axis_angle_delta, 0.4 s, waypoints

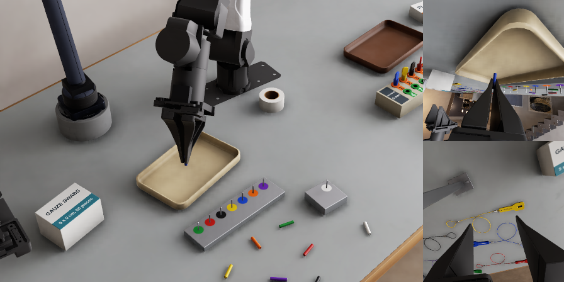R 308 -297 123, -1 -1 -100, 1 100 -1, 75. L 225 87 37, 48 -49 -73, 71 70 0, 4. Camera 1018 -347 846, -65 40 -65, 55 84 -3

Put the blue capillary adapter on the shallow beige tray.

left position: -0.3 -0.1 -1.3; rotation: -0.06 -0.05 -1.00 2.5; gripper: 0.1
